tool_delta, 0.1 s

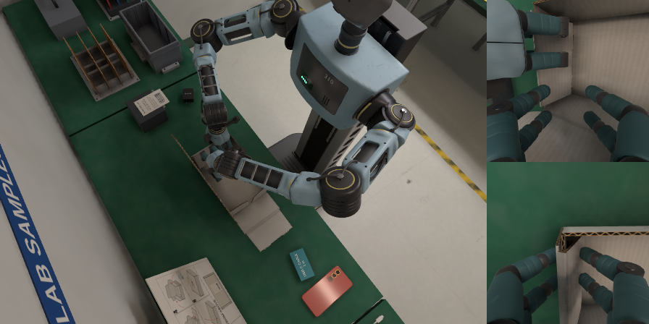R -66 1056 532, 1 100 0, 59 -1 -80, 19, tips 19 -15 128, 19 20 130, -19 20 130, -19 -15 129. L -82 997 435, -30 86 41, 51 51 -69, 40, tips 18 28 131, 19 -28 131, -19 -28 131, -19 28 131. Base. Camera 1102, 2 91 40, 100 -2 0

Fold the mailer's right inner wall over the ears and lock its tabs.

R500503499500500500499t500501500i500499500m500499500r500501499 L511532465523500500499i500500501m500501500r500500500
